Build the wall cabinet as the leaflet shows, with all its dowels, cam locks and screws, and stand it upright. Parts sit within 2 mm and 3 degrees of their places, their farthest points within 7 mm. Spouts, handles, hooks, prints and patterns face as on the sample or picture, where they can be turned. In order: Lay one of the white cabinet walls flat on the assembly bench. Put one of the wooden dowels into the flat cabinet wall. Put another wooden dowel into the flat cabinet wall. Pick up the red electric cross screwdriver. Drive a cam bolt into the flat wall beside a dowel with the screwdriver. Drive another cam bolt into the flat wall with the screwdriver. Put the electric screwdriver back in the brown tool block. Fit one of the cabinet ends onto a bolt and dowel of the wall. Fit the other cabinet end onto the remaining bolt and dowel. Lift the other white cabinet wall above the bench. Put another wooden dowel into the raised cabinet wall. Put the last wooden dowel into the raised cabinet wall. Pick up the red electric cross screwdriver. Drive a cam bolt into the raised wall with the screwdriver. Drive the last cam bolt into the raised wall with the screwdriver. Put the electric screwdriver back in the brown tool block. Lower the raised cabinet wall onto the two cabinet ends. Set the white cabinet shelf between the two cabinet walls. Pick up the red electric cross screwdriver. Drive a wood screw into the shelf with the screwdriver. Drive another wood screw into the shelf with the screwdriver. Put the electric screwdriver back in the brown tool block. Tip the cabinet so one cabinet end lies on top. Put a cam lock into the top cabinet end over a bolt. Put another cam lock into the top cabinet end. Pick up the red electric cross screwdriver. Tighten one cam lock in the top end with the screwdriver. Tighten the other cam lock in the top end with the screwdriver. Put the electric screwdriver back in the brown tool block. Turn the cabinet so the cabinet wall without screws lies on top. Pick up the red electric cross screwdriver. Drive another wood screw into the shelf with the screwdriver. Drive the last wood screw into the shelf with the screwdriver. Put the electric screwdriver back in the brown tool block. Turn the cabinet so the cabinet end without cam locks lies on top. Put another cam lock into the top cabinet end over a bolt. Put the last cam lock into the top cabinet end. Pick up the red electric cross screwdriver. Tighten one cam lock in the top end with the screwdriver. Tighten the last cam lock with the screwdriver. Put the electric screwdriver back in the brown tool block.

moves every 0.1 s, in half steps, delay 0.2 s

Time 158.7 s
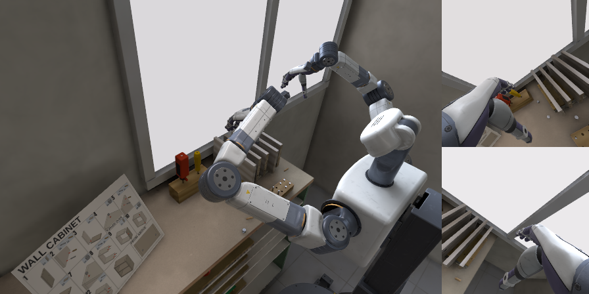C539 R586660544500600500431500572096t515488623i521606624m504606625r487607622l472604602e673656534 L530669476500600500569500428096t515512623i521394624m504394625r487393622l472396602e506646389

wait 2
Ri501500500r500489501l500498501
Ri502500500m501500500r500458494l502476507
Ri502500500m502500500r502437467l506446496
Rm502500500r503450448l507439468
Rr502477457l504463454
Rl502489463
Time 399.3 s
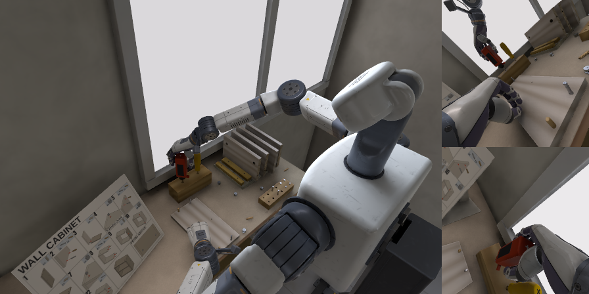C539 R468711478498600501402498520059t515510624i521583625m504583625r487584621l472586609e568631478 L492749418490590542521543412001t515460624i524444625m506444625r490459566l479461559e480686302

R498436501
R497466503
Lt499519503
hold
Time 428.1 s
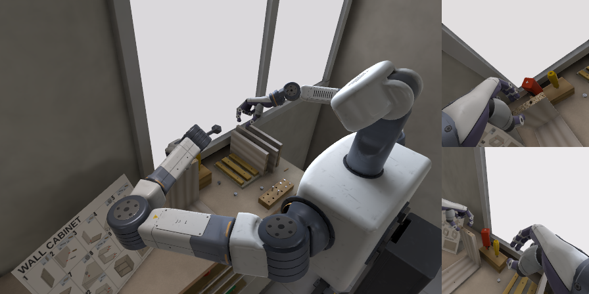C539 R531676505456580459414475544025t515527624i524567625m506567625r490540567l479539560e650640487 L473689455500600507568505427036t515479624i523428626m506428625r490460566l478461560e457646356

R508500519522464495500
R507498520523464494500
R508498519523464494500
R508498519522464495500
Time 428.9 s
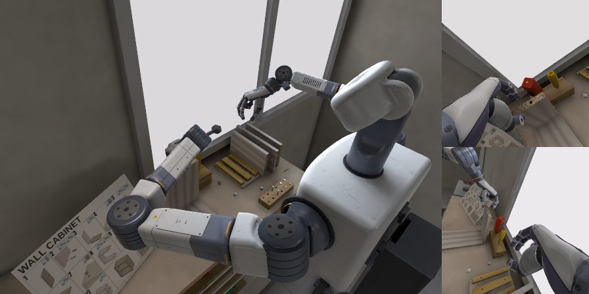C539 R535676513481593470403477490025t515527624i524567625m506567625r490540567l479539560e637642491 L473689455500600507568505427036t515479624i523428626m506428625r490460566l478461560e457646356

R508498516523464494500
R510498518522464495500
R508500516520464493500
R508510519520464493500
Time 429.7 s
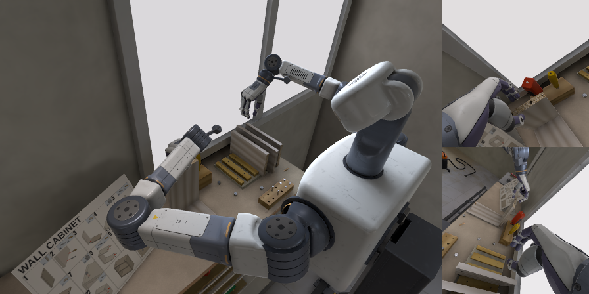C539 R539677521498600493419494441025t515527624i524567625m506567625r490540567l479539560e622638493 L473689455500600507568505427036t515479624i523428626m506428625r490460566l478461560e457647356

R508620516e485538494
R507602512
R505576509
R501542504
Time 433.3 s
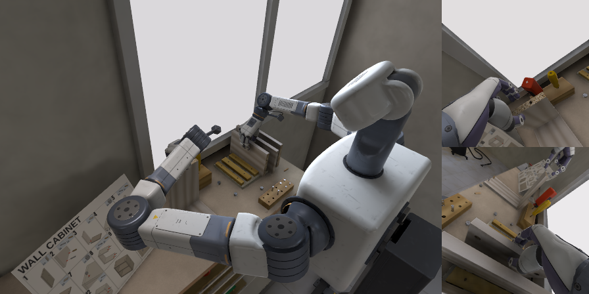C539 R542725526500600500426500433014t515532625i524561625m507560626r490540567l479539560e612657489 L473690455500600507568505427036t515479624i523428626m506428625r490460566l478461560e457647356

Rt502521493i498493497m499489496r500500497l500500497
Rt503528489i498489495m499486494r500500497l501500497
Rt503526490r500500497
Rr500500497l501501498
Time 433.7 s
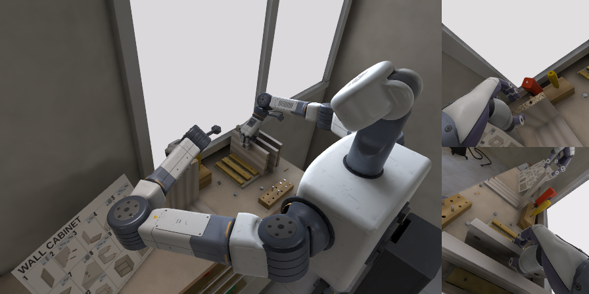C539 R542725526500600500426500433011t515533624i523559625m506559625r490540565l478539559e612657489 L473690455500600507568505427036t515479624i523428626m506428625r490460566l478461560e457647356

Rt503525490r500500497l501500498
Rr500500497l500500498
Rr500500497l500500498
hold
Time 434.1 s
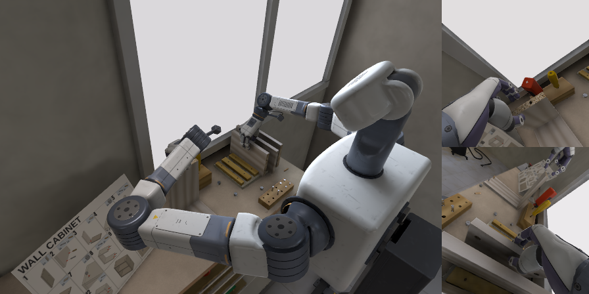C539 R542725526500600500426500433010t515533624i524559625m506559625r490540561l479540555e612657489 L473690455500600507568505427036t515479624i523428626m506428625r490460566l478461560e457647356

Rr500501497l500501498 Le505524496
Le513550497
Le520566499
Rr500501499l500501498 Le524568501
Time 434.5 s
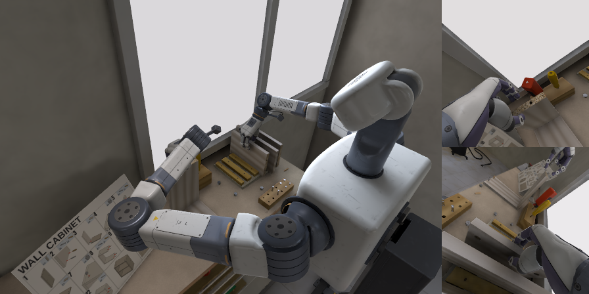C539 R542725526500600500426500433010t515534624i524559625m506559625r490541558l478540553e612657489 L473690455500600507568505427036t515479624i523428626m506428625r490460566l478461560e457648356

Le528568503
Le532566504
Rt502524491r500501499 Le528552505
hold
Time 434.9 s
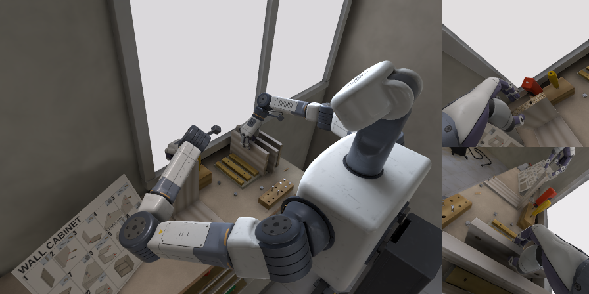C539 R542725526500600500426500433010t515534624i524559625m506559625r490542557l478542551e612657489 L473690455501600507568505427036t515479624i523428626m506428625r490460566l478461560e462661357

hold
hold
R499466498 L485490476509500489500
R499436493500502500500e530466514 L469478453519502479500
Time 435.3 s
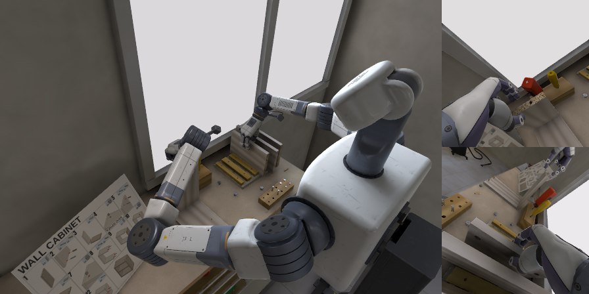C539 R542725526500600500426500433010t515533624i524559625m506559625r490542556l478542551e612656489 L473690455500600507568505427036t515479624i523428626m506428625r490460566l478461560e465668357

R494422471497516500500 L456470435525500471500
R488434439494528499500 L455470428527500470500
R486454423493538501500 L458472428527500470500
R486470421493540501500 L464478431527502470500
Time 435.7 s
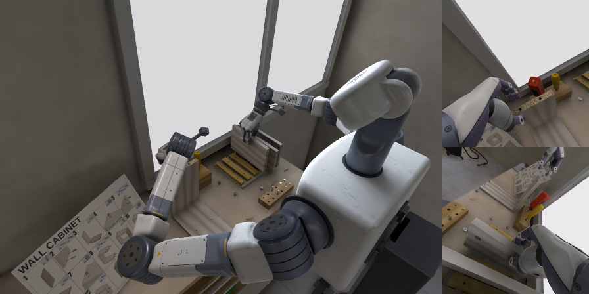C539 R542715523500600499422500438010t515533624i524559625m506559625r490542556l478542551e618652491 L467686447514597519568504427036t515479624i523428626m506428625r490460566l478461560e462669345

R486482421493542501500 L475488435528502469500
R485482419491542502500 L486500436528500469500
R486482418490542501500 L502514436527500470500
R486480418490542501500 L514526436527500470500
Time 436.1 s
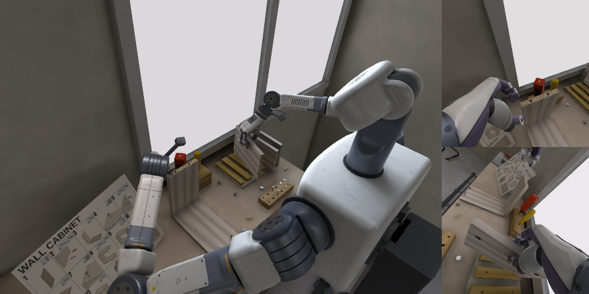C539 R539709507499600495408497461010t515533624i524559625m506559625r490542556l478542551e632649490 L462682435534587536569504427036t515479624i523428626m506428625r490460566l478461560e462669323

R485480416491542502500 L526538437527502470500
R485480419491542502500e522482498 L533546439528502468500
R485480419490542501500e513482500 L538548440528502469500
R485482419490542501500 L539550441528500469500
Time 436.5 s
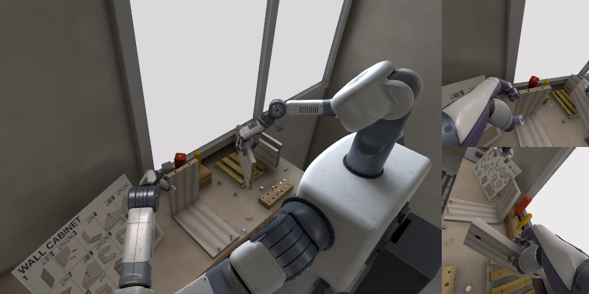C539 R536706491496599490401495489010t515533624i524559625m506559625r490542556l478542551e640647489 L465687423550570551569503428036t515479624i523427626m506428625r490460566l478461560e468669302

R486482418490542501500 L538548442527500470500
R487482419492542499500m499486493r499501500 L538550442527500470500
R486480421493542501500 L538550442527500470500
R483480420493542501500 L539552441528502468500
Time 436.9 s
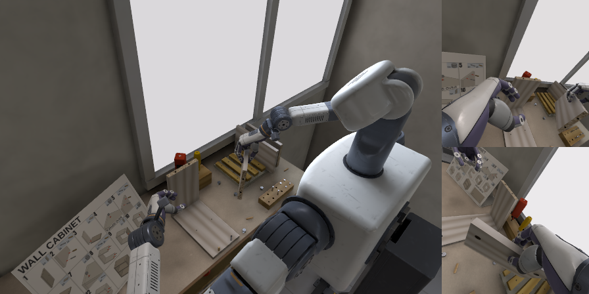C539 R533703475493599486402495517010t515533624i524559625m506559625r490542556l478542551e642645489 L474695412563548561569502428036t515479624i523427626m506428625r490460566l478461560e476667285

R485482419493542501500 L541550443528502468500
R486482421490542501500 L542550441527502470500
R486482421488542502500 L541550443527500470500
R486484421488540505500 L539550444527500470500
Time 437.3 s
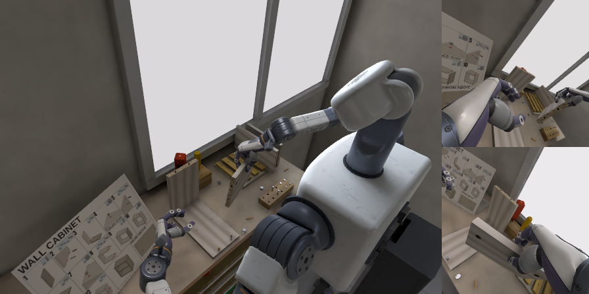C539 R530699459488598484410496544010t515533624i524559625m505558625r490543556l478542551e636650489 L481704401570521568569501428036t515479624i523427626m506428625r490460566l478461560e498683278

R486486421484536508500e433544491 L536544452525502474500
R488492427477530514500e452544486 L530534462519502479500
R492498437473522520500e486544480 L518520477511502488500
R495504447471514524500e516542479
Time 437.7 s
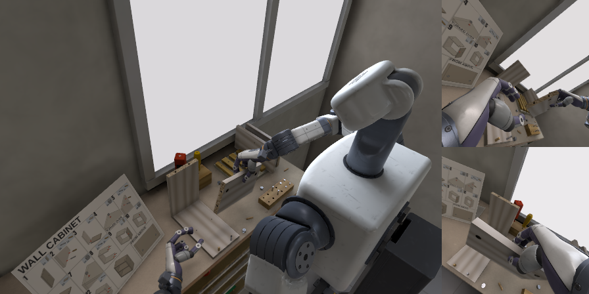C539 R527696443479595479425498566010t515533624i524559625m505558625r490543556l478542551e623660488 L489712390572496569569501428036t515479624i523427626m506428625r490460566l478461560e520694279

R498508460469508528500e542534478
R500512469470502530500e556528477 L501500502500500500500
R500512472470500530500e560526476
R500512472470500530500e559526471
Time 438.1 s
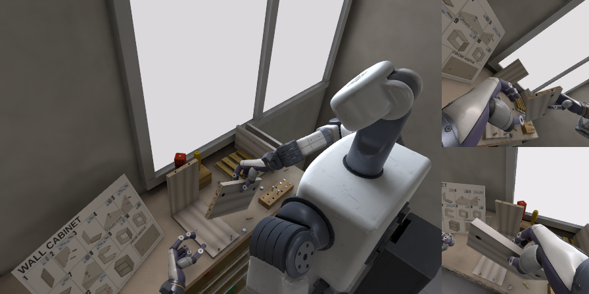C539 R525697433461585463431500573010t515533624i524559625m505558625r490543556l478542551e624668484 L490714388572491569569500428036t515479624i523427626m506428625r490460566l478461560e524695280

R497512471470500530500e557530468
R497514471470500533500e553532464
R497514471470500533500
R498514470470500530500t501525490
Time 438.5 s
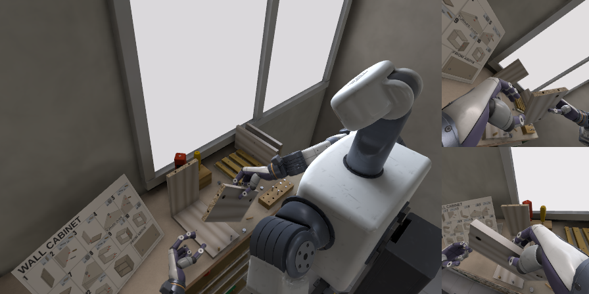C539 R524699426446566448431501572010t515533624i524559625m505558625r490543556l478542551e636673479 L490714388572491569569500428036t515479624i523427626m506428625r490460566l478461560e524695280

R497514469470500530500
R497514471472500529500
R499510480481500521500
hold
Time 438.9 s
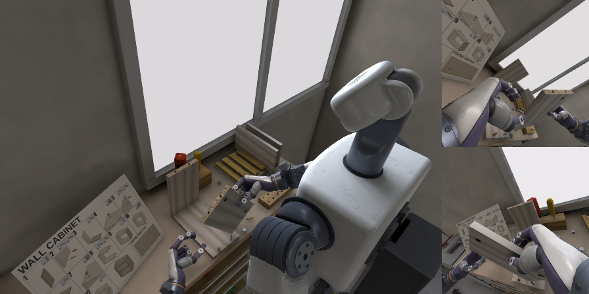C539 R522701420435543437431501572010t514533624i524559625m505558625r490543556l478542551e644681470 L490714388572491569569500428036t515479624i523427626m506428625r490460566l478461560e524695280

hold
hold
hold
L525502521499500498500t500496499i500504499m500502499
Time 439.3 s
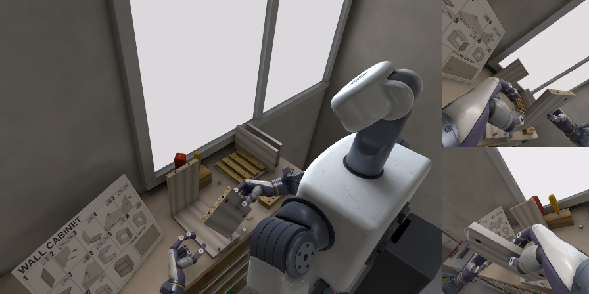C539 R522702418432535435431500572010t514533624i524559625m504558625r490543556l478542551e648686463 L490714388572491569569500428036t515479624i523427626m506428625r490460566l478461560e524695280

L551506543t501481496i500511498m500509498r500500498l501500498
L570504559499500498500t500494499i500504499m500503499r500500499l501500500e521514516
L570502562t502481494i499510497m499510497r500500498l500500498e520514517
L555500550t499507502i501497501m500499501r500500501l500500501
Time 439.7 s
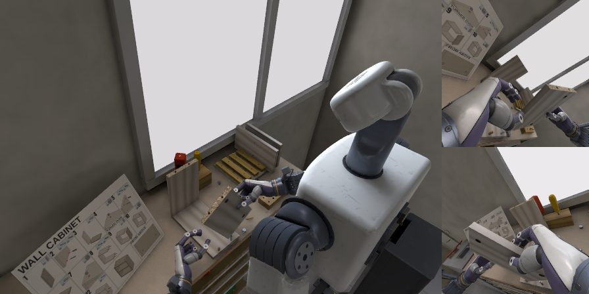C539 R522702418432535435431500572010t514533624i524559625m504558625r490543556l478542551e648686463 L496715393572491569569499428020t516468622i523434625m506433624r490459565l479461559e526697281

L537500535m500498502
L524496522499500498500t499513504
L514498514t500505501
L508498506
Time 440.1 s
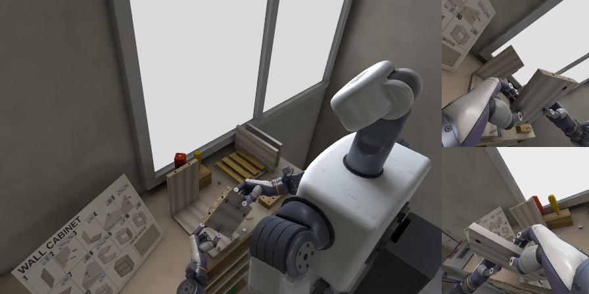C539 R522702419432535435431500572010t514533624i524559625m504558624r490543556l478542551e648686463 L506715403572491569569499428024t515472624i524433625m506433625r490460566l479461559e530699285

hold
hold
hold
Rt503524491 Lt500495500i500505500m500505500
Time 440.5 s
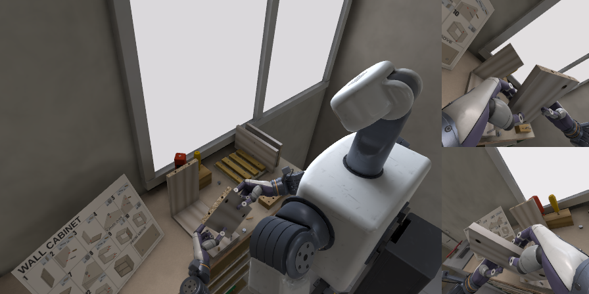C539 R522702419432535435431500572010t514533624i524559625m504558624r490543556l478542551e648686463 L508714404572491569569498428027t515475624i524432625m506432625r490460566l479461560e530700285

hold
Rt503522492m501487494 Lt500495500i500506500m500505500
Ri498490497 Lt500496500i500506500m500505500
Rm501488494 Lt500496500i500506500m500505500
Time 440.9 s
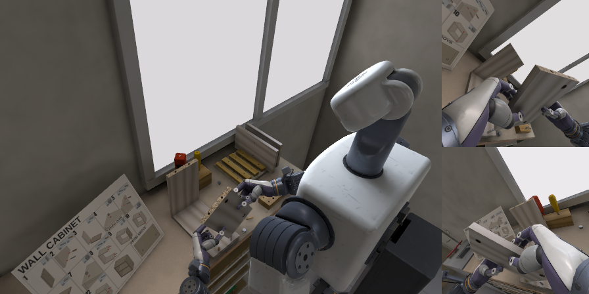C539 R522702419432535435431500572010t514533624i524559625m505558624r490543556l478542551e648686463 L507714404572491569569498428019t515471624i524437625m506436625r490460566l479461560e530700285

Rt502522492i498491497m500489495 Lt500496500i499506500m500505500
Lt500499499i499502499m500501499
Lt501491497i499505498m500504498r500500499l500500499
Lt502482494i498508496m500507496r500500497l500500497
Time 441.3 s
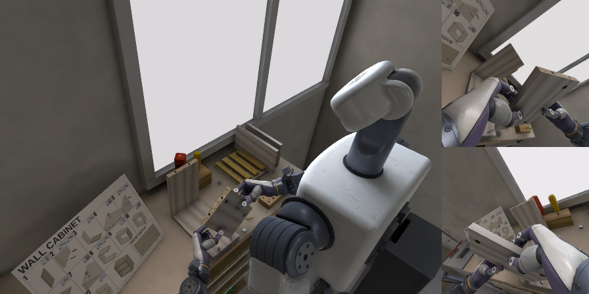C539 R522702419432535435431500572010t514533624i523558625m507558624r490543556l478542551e648686463 L507714404572491569569498428013t515469625i524441626m506441626r490460566l479461560e530700285

Lt502478492i498511496m499509495
Lr500500497l501500497
Lm499509496r500500497l501499498
Ll501499498
Lr500500497l500500498
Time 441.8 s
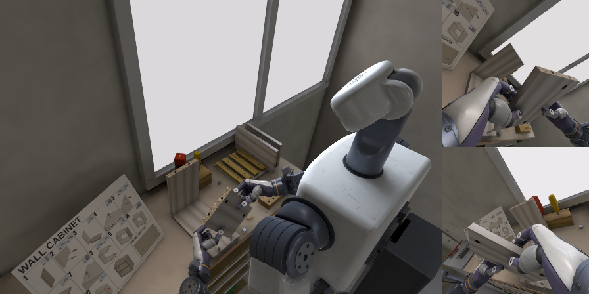C539 R522702419432535435431500572011t514533624i523558625m507558625r490543556l478542551e648686463 L507714404572491569569498428011t515467624i524441625m506441625r490460562l479461556e530700285

hold
Lt502480493r500500497l500500498
R501504502498500504500 L499500498497500505500
R503514503492500509500 L497500497489500515500
R504526502486500514500t503521492 L496500495481500521500r499499498l500499499
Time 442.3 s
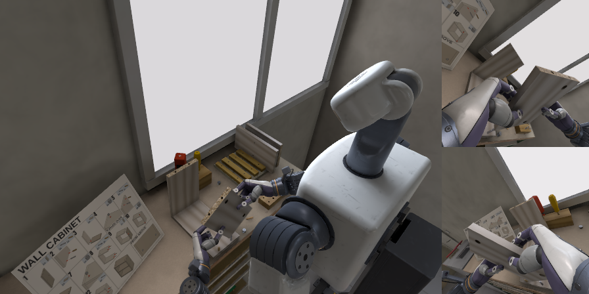C539 R522702419432535435431500572011t514533624i523558625m507558625r490543556l478542551e648686463 L507714404572491569569498428011t515467624i524441625m506441625r491460559l479460553e530700285

R504530502486500517500 L495500494478500524500
R504530502486502517500 L496500495478500524500
R503530503487502516500 L497500497480500522500r500498499l500499499
R503532503486500514500 L496500498481500524500e421452474
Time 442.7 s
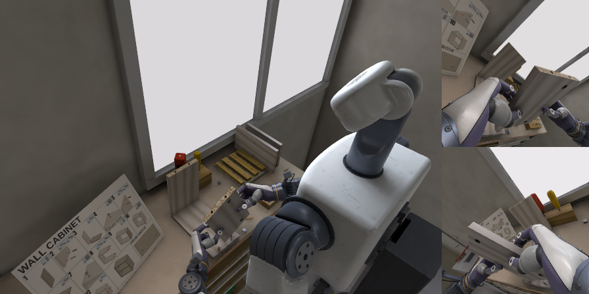C539 R523707419430523433431499572011t514532624i523558625m507558625r490543556l478542551e652691455 L507715403572509569570499428011t515467624i524441625m506441625r490459557l478459552e524696281

R501532502486500514500 L497500500479502525500
R501530502487502513500 L497498500480502522500
R500524500491502511500 L499498498484500516500
R500518500492500509500 L500498497489500512500e435454500
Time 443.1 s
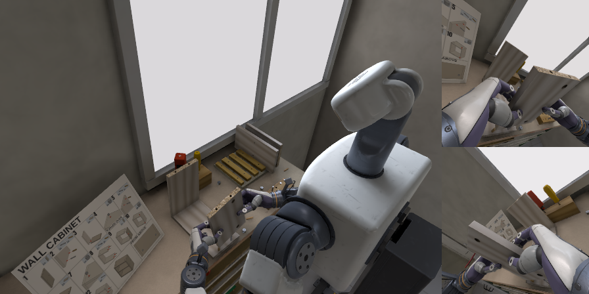C539 R523712419428509431431499573011t514532624i523558625m507558625r490543556l478542551e655698440 L506716403569530566569500428011t514467624i524441625m506441625r490457556l478458551e509686276

R500514500494500508500 L502500499491500511500e467476501
R501512502495500507500 L500498500492500509500e487490500
L500498500495500507500
hold
